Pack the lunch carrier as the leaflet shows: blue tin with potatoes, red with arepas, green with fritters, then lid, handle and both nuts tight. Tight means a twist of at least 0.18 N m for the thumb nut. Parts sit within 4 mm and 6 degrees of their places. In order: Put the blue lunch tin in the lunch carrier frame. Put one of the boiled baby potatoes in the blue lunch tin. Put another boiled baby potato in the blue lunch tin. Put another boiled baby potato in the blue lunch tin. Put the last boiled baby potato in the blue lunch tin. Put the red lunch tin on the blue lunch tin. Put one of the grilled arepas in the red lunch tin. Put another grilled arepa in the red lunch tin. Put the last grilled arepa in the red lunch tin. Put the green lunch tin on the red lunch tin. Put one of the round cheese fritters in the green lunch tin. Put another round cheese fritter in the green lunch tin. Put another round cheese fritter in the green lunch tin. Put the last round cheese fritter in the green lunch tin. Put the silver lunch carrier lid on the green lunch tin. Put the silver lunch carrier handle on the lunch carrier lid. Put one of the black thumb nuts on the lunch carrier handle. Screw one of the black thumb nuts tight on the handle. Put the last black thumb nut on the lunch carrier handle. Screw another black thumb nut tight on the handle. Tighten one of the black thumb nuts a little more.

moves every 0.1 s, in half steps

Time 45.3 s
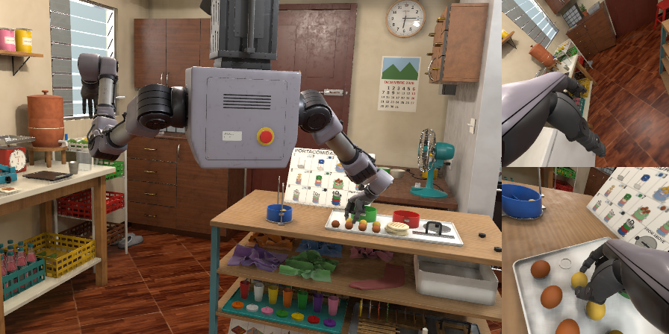C510 R616642716477597488465504594014t515527625i522568626m505544574r489540566l473538559e600572632 L359542678500600500524500403096t515512623i526395624m505394625r484394622l460398603e388558613

Rt500502499i500498499
R500496500t501505499i500495499m500500497r500500497l500500498
R499476502
R492452502t501506499m500500497r500500497l500500497
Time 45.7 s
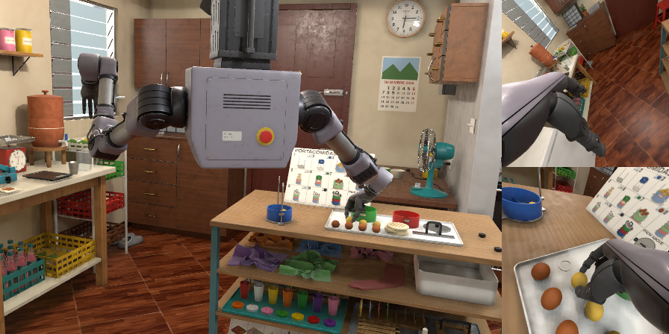C510 R616639716477597488465503594013t515527624i522567626m505544572r489540563l473538557e602572631 L359542678500600500524500403096t515512623i526395624m505394625r484394622l460398603e388558613

R463440504500496500500i500494499m500500497r500500497
R432442504500492500500m500500497l500500498
R411448507499490502500t501506499m500500497r500501498l500501498
R402452508499488502500m500500497r500501498
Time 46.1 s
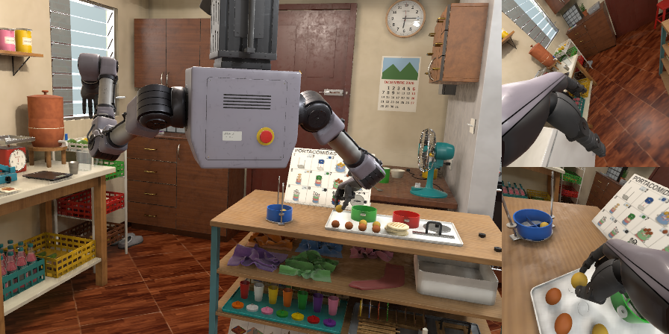C510 R602627717478597486460504592012t515527624i522566626m505544568r489541560l473538555e605574624 L359542678500600500524500403096t515512623i526395624m505394625r484394622l460398603e388558613

R399458509501488503500
R402456508502488501500
R399456509500488500500
R401456510499490502500
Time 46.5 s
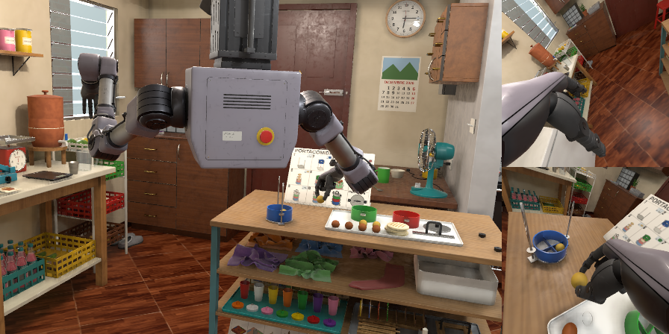C510 R581618719480597485453504588012t515528624i522567626m505544566r488541559l473539554e600579625 L359542678500600500524500403096t515512623i526395624m505394625r484394622l460398603e388558613

R399458509499490502500
R402456508500488500500
R402456508500488500500
R399456509499488502500
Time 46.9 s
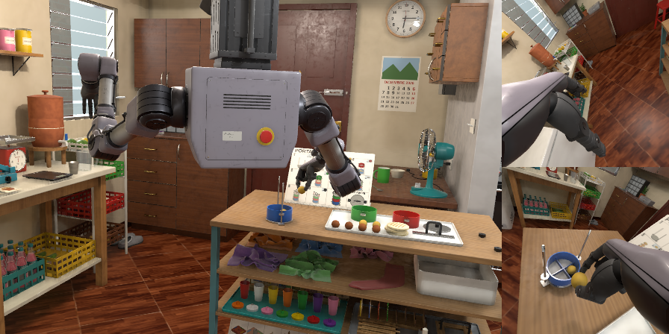C510 R560609721480597484446503584012t515528624i522567626m505544566r488541559l473539554e588583631 L359542678500600500524500403096t515512623i526395624m505394625r484394622l460398603e388558613

R399458509499488502500
R402462508500488500500
R407480509500490500500
R418508507500492500500
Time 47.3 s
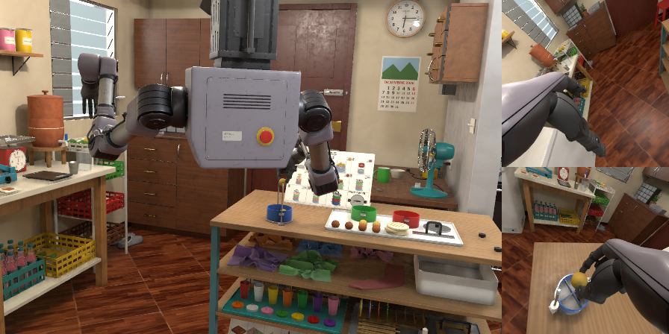C510 R540603723481597482440503580012t515528624i522567626m505544566r488541559l473539554e571586638 L359542678500600500524500403096t515512623i526395624m505394625r484394622l460398603e388558613

R449552504500494500500
R480588501
R498604499
R500596500
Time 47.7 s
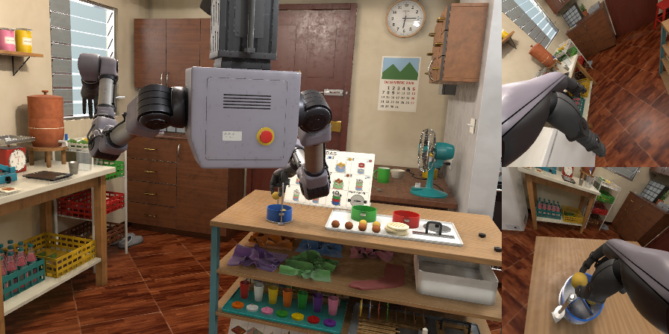C510 R536620723482596481438504578012t515528624i522567626m505544566r488541559l473539554e563589636 L359542678500600500524500403096t515512623i526395624m505394625r484394622l460398603e388558613

R500574500
R503552499
R502524501
hold
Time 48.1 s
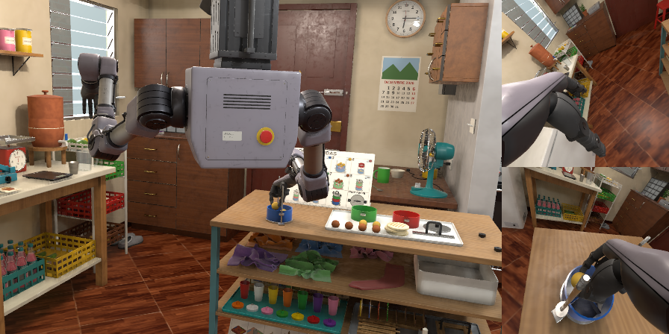C510 R536630723482597481438503578012t515528624i522567626m505544566r488541559l473539554e562591634 L359542678500600500524500403096t515512623i526395624m505394625r484394622l460398603e388558613

hold
hold
R501524498
R501546498
R499550497
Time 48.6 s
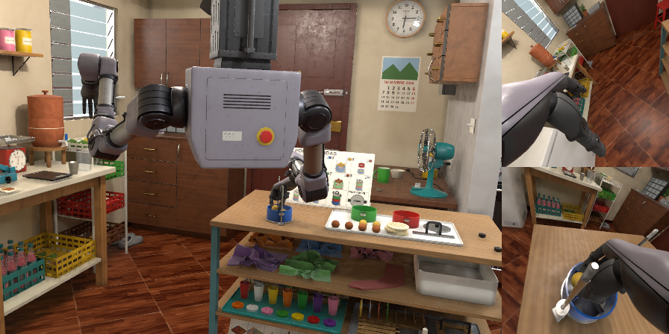C510 R536635723482597481438504578012t515528624i522567626m505544566r488541559l473539554e561591634 L359542678500600500524500403096t515512623i526395624m505394625r484394622l460398603e388558613

R500536500
R500522500
hold
hold
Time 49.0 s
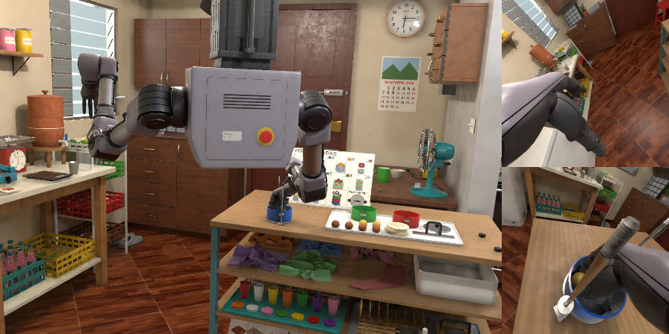C510 R536640723482597481438503578012t515528624i522567626m505544566r488541559l473539554e560592634 L359542678500600500524500403096t515512623i526395624m505394625r484394622l460398603e388558613

hold
Rt500503499i500497499
Rt500499500i500499500
Ri500501500
Rt500499500
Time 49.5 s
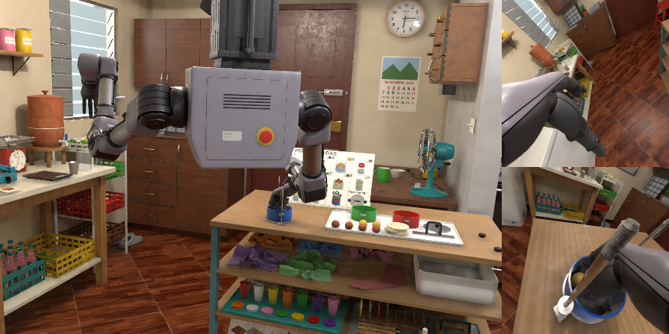C510 R536640723482597482438503578014t515527624i522568626m505544566r488541559l473539554e560592634 L359542678500600500524500403096t515512623i526395624m505394625r484394622l460398603e388558613

Rt500499500i500501500
Rt500498500i500502500
Rt500495500i500503500
Rt500495500
Rt499495500i500503500
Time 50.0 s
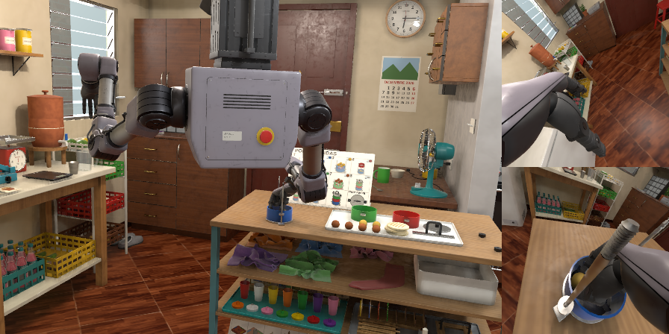C510 R536640723482597481438503578017t516524624i522569626m505544566r488541559l473539554e560592634 L359542678500600500524500403096t515512623i526395624m505394625r484394622l460398603e388558613

Rt499496500
R500486500t499496500i500503500
R500460500
R502428501t499499500i500501500m500500502r500500502l500500501
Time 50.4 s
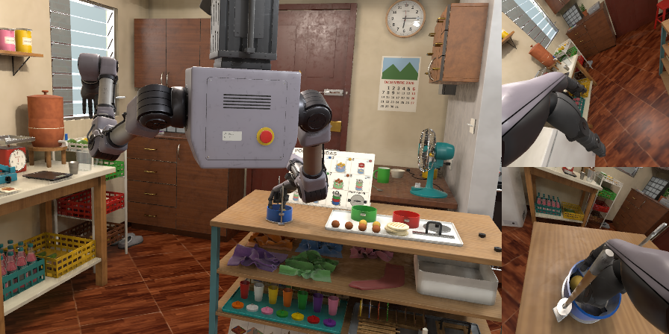C510 R536634723482597482438503579022t515520624i523572626m505544566r488541559l473539554e561592634 L359542678500600500524500403096t515512623i526395624m505394625r484394622l460398603e388558613

R500404500t500501500i500499500m500500505r500499504l500499503
R500392500t500502500m500500506r500499505l500499504
R500386500m500500505r500499504
R508392498498502499500i500499500l500500502
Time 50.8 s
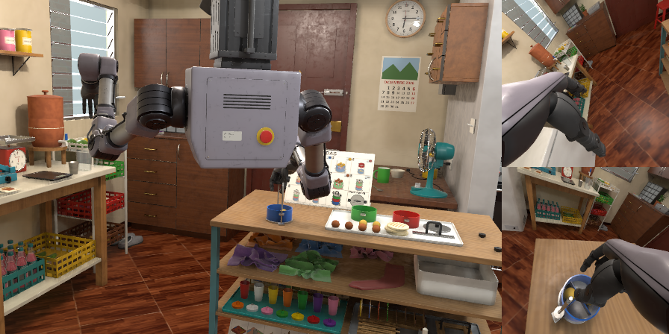C510 R536612723482597482438503579020t515522624i523571626m505544573r489540565l473538558e564589636 L359542678500600500524500403096t515512623i526395624m505394625r484394622l460398603e388558613

R521398498498508499500r500500502
R549432495498518499500m500500501r500500501l500500501
R582482491498528499500
R602524485497534498500
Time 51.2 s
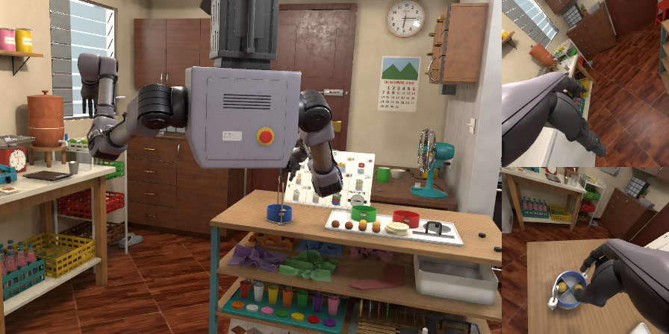C510 R549601721481597484451505587020t515522624i523570626m505544574r489540566l473538559e574586636 L359542678500600500524500403096t515512623i526395624m505394625r484394622l460398603e388558613

R608536484498538499500
R607536486499538497500
R609538485499538497500
R608536487499538497500
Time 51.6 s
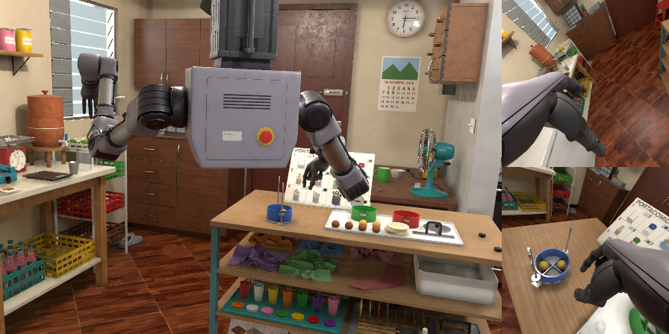C510 R571609718479597489477506597020t515522624i523570626m505544574r489540566l473538559e593585624 L359542678500600500524500403096t515512623i526395624m505394625r484394622l460398603e388558613

R607536486501538496500
R607536486499538494500
R607536486498538496500
R608536487499538497500
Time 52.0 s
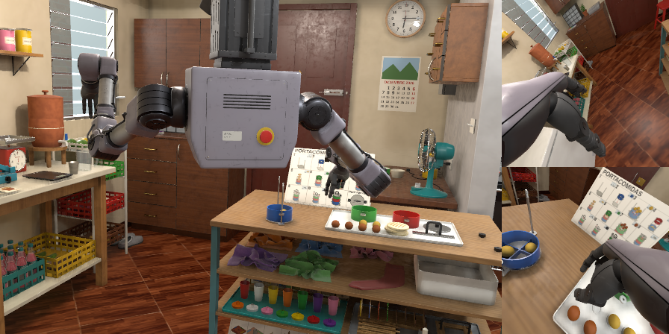C510 R594616716479598494505508600020t515522624i523570626m505544574r489540566l473538559e608579614 L359542678500600500524500403096t515512623i526395624m505394625r484394622l460398603e388558613

R607536486501538496500
R606536488501538496500
R607536486499538494500
R604536486499538494500
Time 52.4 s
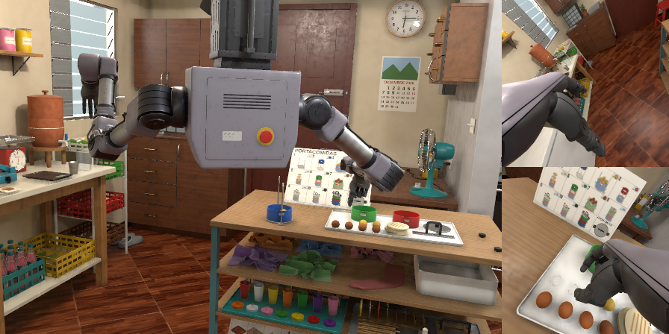C510 R616624713481598499532507595020t515522624i523570626m505544574r489540566l473538559e615573608 L359542678500600500524500403096t515512623i526395624m505394625r484394622l460398603e388558613

R598538487499536497500
R577540490499528497500
R542542495
R513534499501506498500
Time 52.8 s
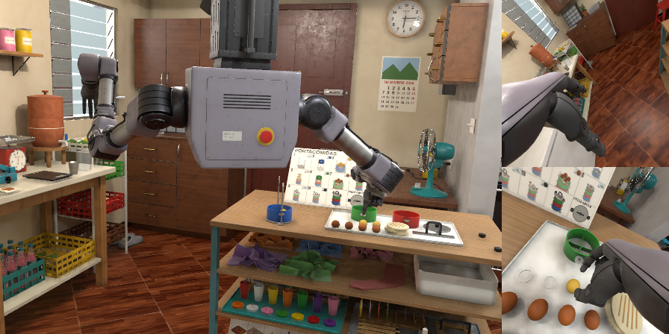C510 R629632711482598501547508588020t515522624i523570626m505544574r489540566l473538559e615573607 L359542678500600500524500403096t515512623i526395624m505394625r484394622l460398603e388558613

R500518500501502498500
hold
hold
hold
hold
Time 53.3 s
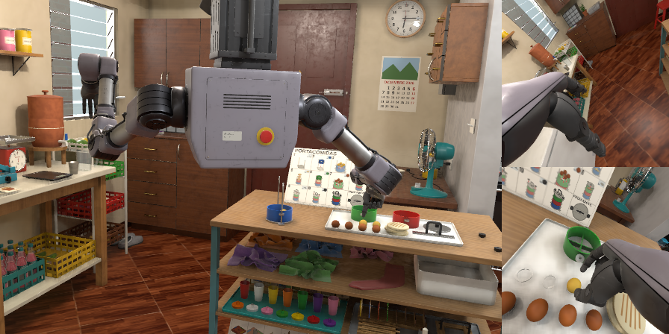C510 R629633711483598502547507588020t515522624i523570626m505544574r489540566l473538559e614575607 L359542678500600500524500403096t515512623i526395624m505394625r484394622l460398603e388558613

R500520500i500501500
R500540500
R498544499
R500536500
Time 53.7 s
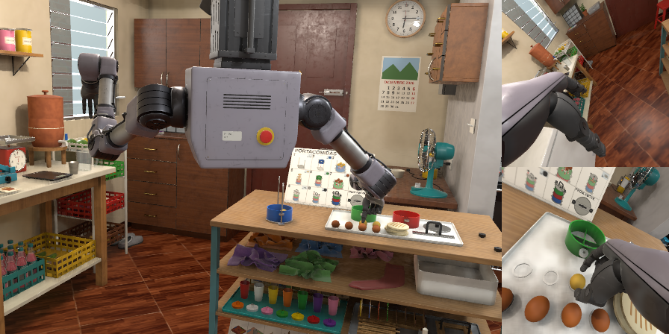C510 R629640711482598502547507588020t515522624i523571626m505544574r489540566l473538559e610579608 L359542678500600500524500403096t515512623i526395624m505394625r484394622l460398603e388558613

R502520501
hold
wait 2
Rt500501500i500498500
Rt500504500i499495500
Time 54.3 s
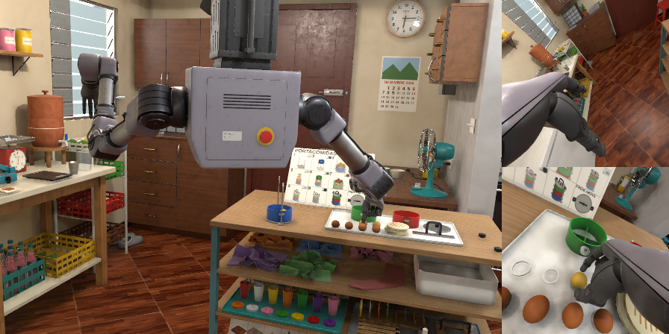C510 R629642711483598502547507588020t515522624i523571626m505544574r489540566l473538559e609580609 L359542678500600500524500403096t515512623i526395624m505394625r484394622l460398603e388558613

hold
Rt500504500i499495500
Rt500504500i499495500
Rt501502500i500497499
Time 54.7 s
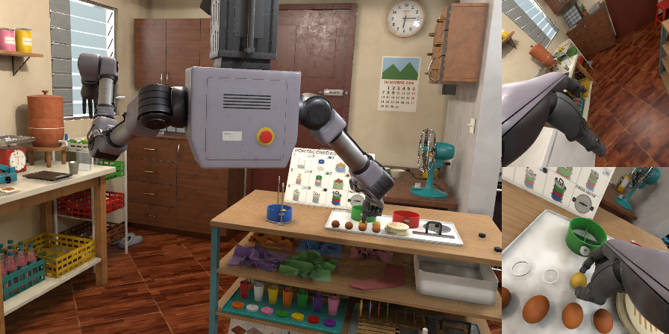C510 R630642711483598502547507588014t515526624i522566626m505544574r489540566l473538559e609580609 L359542678500600500524500403096t515512623i526395624m505394625r484394622l460398603e388558613

R498496499t501505499i500495498m500500497r500500497l500500498
R496474499
R489450502500502500500t500507499i499494499m500500497r500500497l500500497
R462442510500506500500t500505499m500500497r500500497
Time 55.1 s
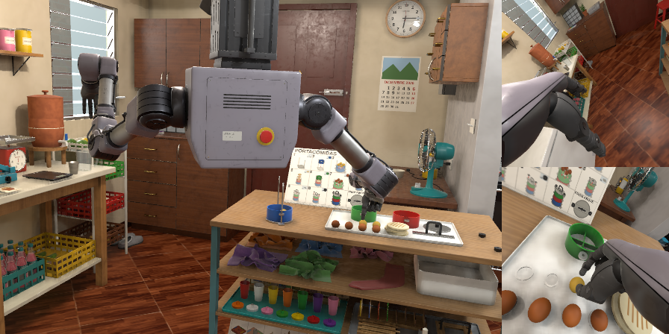C510 R628635711483599502548506587006t515531624i522561624m505544571r489540563l473538557e611578608 L359542678500600500524500403096t515512623i526395624m505394625r484394622l460398603e388558613

R428446516500510500500m500500497l500500498
R405454518499512502500t500497501i500503501m500500504r500500504l500500503
R399458520499514502500t500500501i500500501l500500504
R425472517500510500500t500502501i500498501
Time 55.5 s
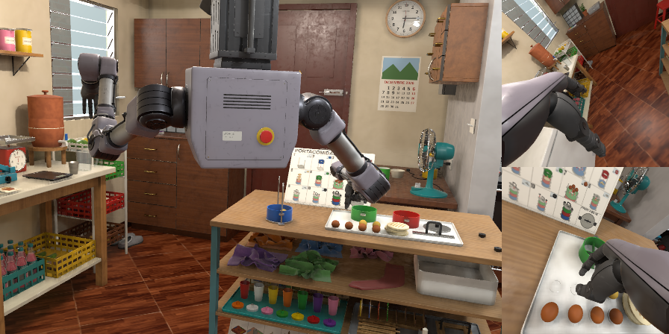C510 R609626715483598504556507583006t515531624i522561625m505544574r489540565l473538559e606582610 L359542678500600500524500403096t515512623i526395624m505394625r484394622l460398603e388558613

R463488508t500504500i500496500
Rt500505500i500495500
Rt500505500i500495500
R500500500499500502500i500495500
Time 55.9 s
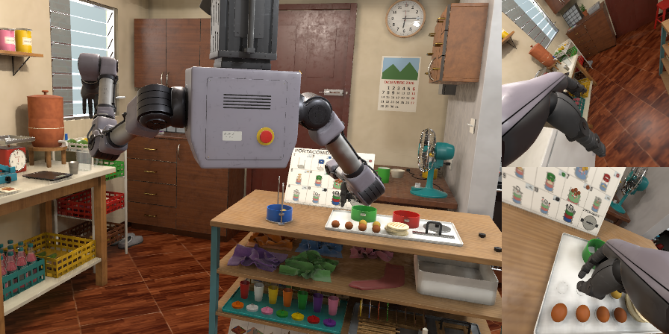C510 R607625716483598504557507582000t515537624i521555626m505544574r489540566l473538560e602585611 L359542678500600500524500403096t515512623i526395624m505394625r484394622l460398603e388558613

Rt500504500i500495500
Rt500504500i500495500
R509502497t500497500i501505500
R529504493500502500500t500492500i501510500
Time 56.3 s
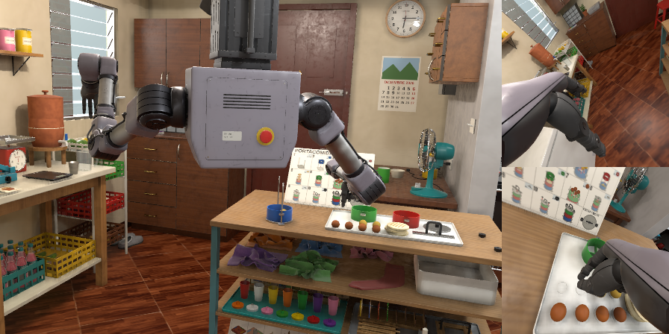C510 R608625716483598504557507582000t515538624i521554626m505544574r489540566l473538560e603584611 L359542678500600500524500403096t515512623i526395624m505394625r484394622l460398603e388558613

R552508487t500489500i501513500
R573512482500504500500t500488500i501512500
R581514481500506500500t500489500i501510500
R577518483
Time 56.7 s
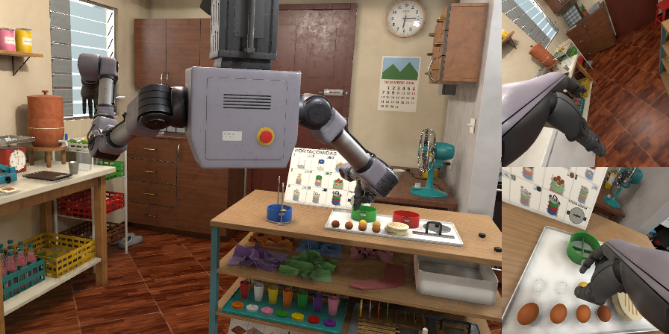C510 R623628712483598504560507580017t515524624i522569626m505544574r489540566l473538560e611578608 L359542678500600500524500403096t515512623i526395624m505394625r484394622l460398603e388558613

R558524486500504500500
R530530492
R511528495
R500514500
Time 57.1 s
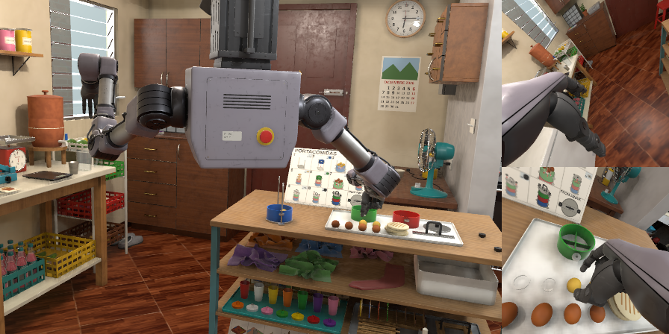C510 R629633710482598504561508579020t515522624i523571626m505544574r489540566l473538560e613577607 L359542678500600500524500403096t515512623i526395624m505394625r484394622l460398603e388558613

hold
R500500500
hold
R500510500
R500528500
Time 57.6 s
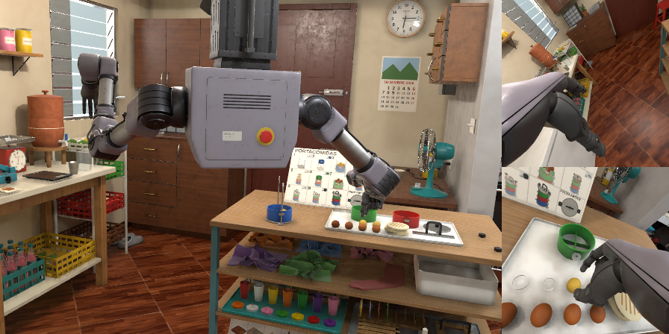C510 R629634710483598504561507579020t515522624i523571626m505544574r489540566l473538560e612577607 L359542678500600500524500403096t515512623i526395624m505394625r484394622l460398603e388558613

R500542500
R500540500
R499530502
R500514500501500498500
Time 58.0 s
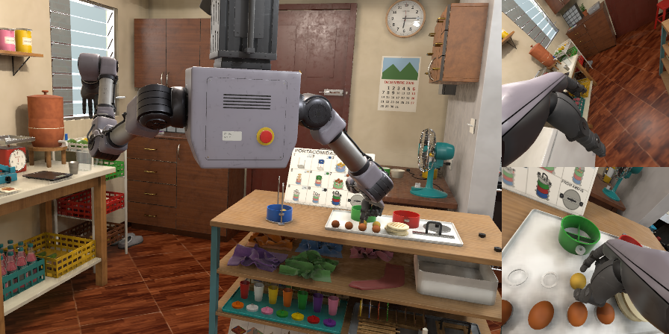C510 R629642710483598504561507579020t515522624i523571626m505544574r489540566l473538560e608582608 L359542678500600500524500403096t515512623i526395624m505394625r484394622l460398603e388558613

hold
hold
hold
Rt500504500i500495500
Rt500506500i500494500
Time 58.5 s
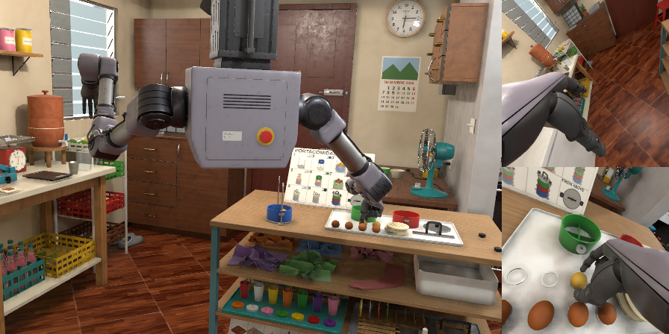C510 R629642710483598504561507579019t515522624i522570626m505544574r489540566l473538560e607582608 L359542678500600500524500403096t515512623i526395624m505394625r484394622l460398603e388558613

Rt500506500i500494500
Rt500505500i500498500
Rt500503499i499494498l500500499
Rt500505498i499492497m500500497r500500497l500500497
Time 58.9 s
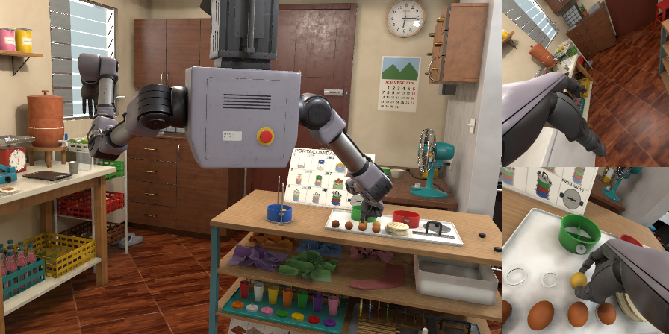C510 R629642710483598505561507579014t515526625i522566626m505544574r489540566l473538559e607582608 L359542678500600500524500403096t515512623i526395624m505394625r484394622l460398603e388558613

R497488501
R494464501t501508499i499493499m500500497r500500497l500500497
R479444505500502500500m500500497r500500497l500500498
R449442511500504500500t502508499m500500497l500501498
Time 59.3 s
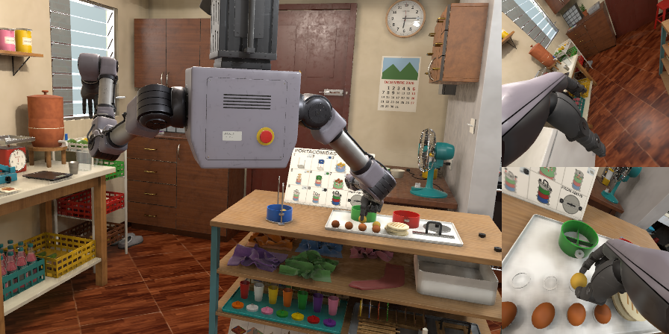C510 R628636711484599505561506579013t514526625i522565626m505544570r489540562l473538556e610580607 L359542678500600500524500403096t515512623i526395624m505394625r484394622l460398603e388558613

R418448517499508502500
R402456523499510502500m500500497r500501498l500501498
R399462523500510500500
R398464522500508500500
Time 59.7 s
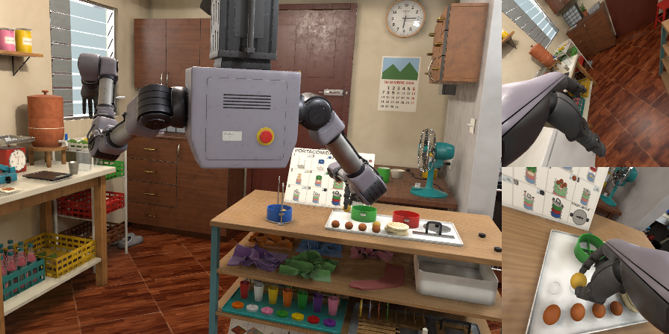C510 R609626715484598506566506575013t515526625i522565626m505544567r488541559l473539553e602586611 L359542678500600500524500403096t515512623i526395624m505394625r484394622l460398603e388558613

R398462522500508500500
R398462525499510502500
R397464524497510501500
R397464524498510499500
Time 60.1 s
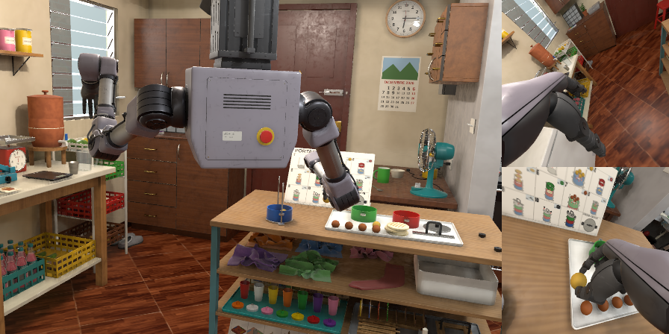C510 R588618720484598507571507570013t515526625i522565626m505544566r488541559l473539553e582594620 L359542678500600500524500403096t515512623i526395624m505394625r484394622l460398603e388558613

R400464521500508500500
R400464521500508500500
R398462522500510500500
R399464523500510500500
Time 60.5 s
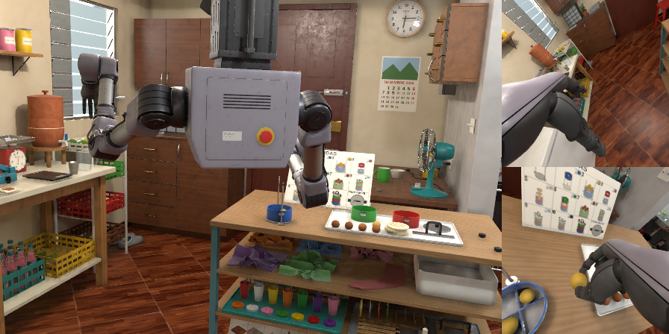C510 R566610725484598508576507565013t515526625i522565626m505544566r488541559l473539553e558595630 L359542678500600500524500403096t515512623i526395624m505394625r484394622l460398603e388558613

R400464521500510500500
R397464524500510500500
R402472523500508500500
R403488521500508500500
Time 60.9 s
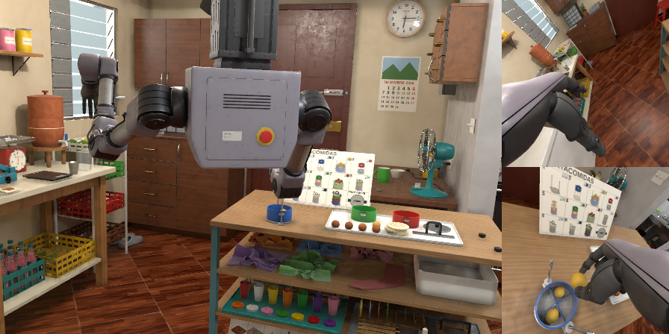C510 R546603730485598509580506560013t515526625i522565626m505544566r488541559l473539553e537589636 L359542678500600500524500403096t515512623i526395624m505394625r484394622l460398603e388558613

R421522516500508500500
R457568509
R489598502
R501606498
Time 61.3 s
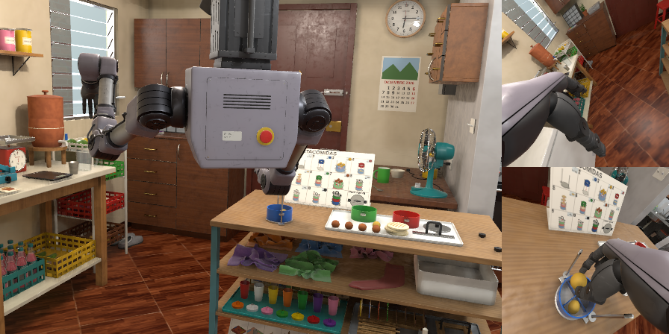C510 R535614732486599509582506557013t515526625i522565626m505544566r488541559l473539553e529588635 L359542678500600500524500403096t515512623i526395624m505394625r484394622l460398603e388558613

R503592499
R503568499
R502542501
R500518500
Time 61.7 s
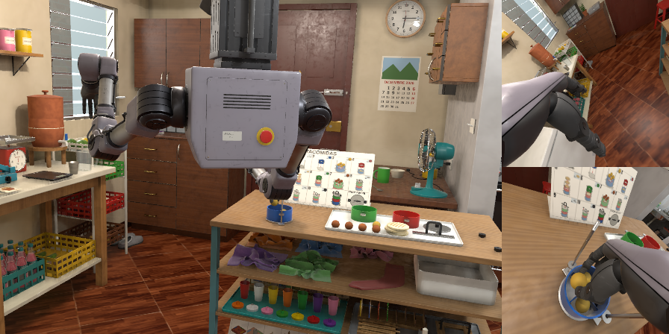C510 R535629732486598510582506557013t515526625i522565626m505544566r488541559l473539553e531591632 L359542678500600500524500403096t515512623i526395624m505394625r484394622l460398603e388558613

hold
hold
hold
R502524501
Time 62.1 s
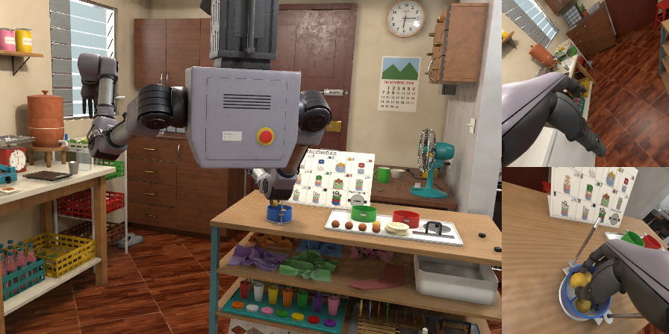C510 R535630732485598510582506557013t515526625i522565626m505544566r488541559l473539553e531591632 L359542678500600500524500403096t515512623i526395624m505394625r484394622l460398603e388558613

R502546501
R501550498
R500538500
R500522500
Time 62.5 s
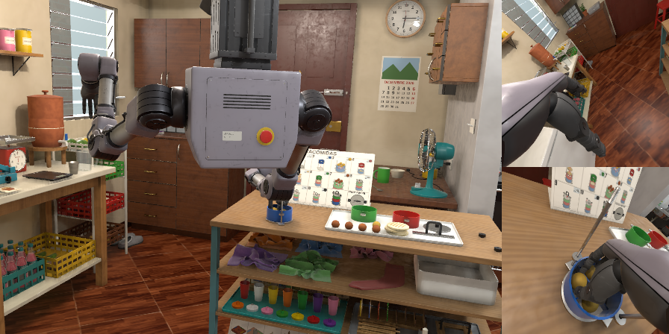C510 R535639732485598510582507557013t515526625i522565626m505544566r488541559l473539553e532592632 L359542678500600500524500403096t515512623i526395624m505394625r484394622l460398603e388558613

R500508500500500500500
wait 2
Rt501503499i500496499
Rt500499500i500499500
Ri500501500
hold
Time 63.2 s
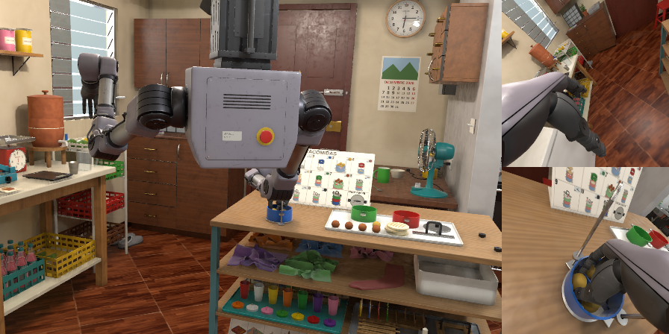C510 R535640732485598510582506557015t515524625i522565626m505544566r488541559l473539553e532592632 L359542678500600500524500403096t515512623i526395624m505394625r484394622l460398603e388558613

Rt500499500i500502500
Ri500503500
Rt500495500i501507500
Rt501497500i501509500m500500504r500499503l500499503
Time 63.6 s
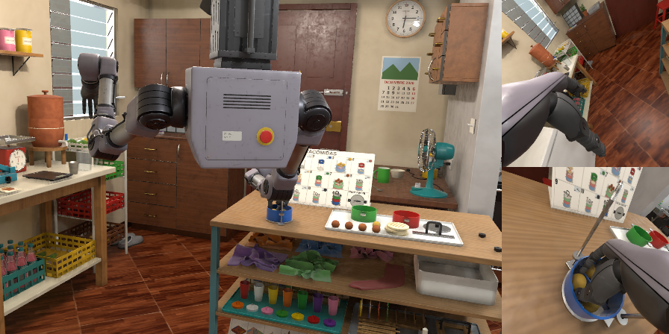C510 R535640732485598510582507557017t514523625i522566626m505544566r488541559l473539553e532592632 L359542678500600500524500403096t515512623i526395624m505394625r484394622l460398603e388558613

R502500501t501499500m500500506r500499505l500499504
Rt500501500i501508500m500500506r500499505l500499505
R502486501t500502500m500500504r500500504
R503458499t500501500
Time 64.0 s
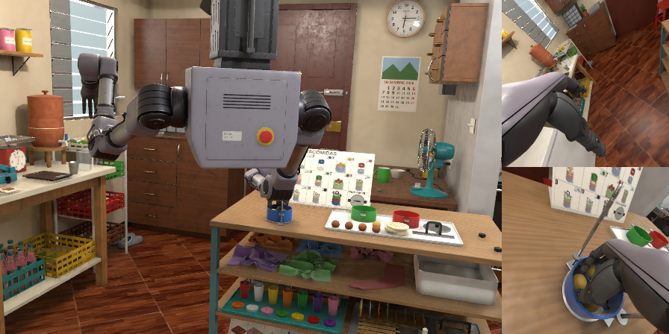C510 R535639732485598510582507557021t515522625i523572625m505544573r489540565l473538558e531592632 L359542678500600500524500403096t515512623i526395624m505394625r484394622l460398603e388558613

R502426501i500502501l500500501
R499402502i500497501m500500501
R499390502i500496500
R500386500
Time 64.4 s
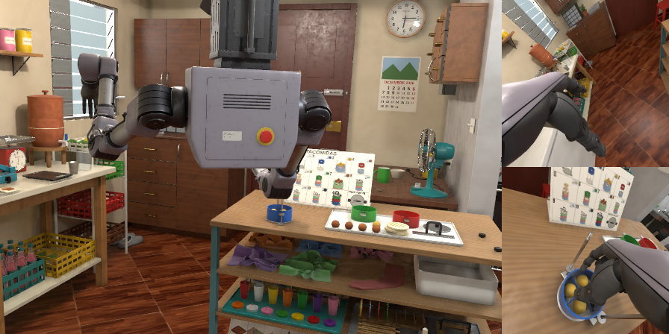C510 R535620732485598510582506557020t515522625i523572626m505544574r489540566l473538559e530590633 L359542678500600500524500403096t515512623i526395624m505394625r484394622l460398603e388558613

R508390498498500499500i500498500
R525400495497500498500i500499500
R553434490493500495500
R583480482491500492500
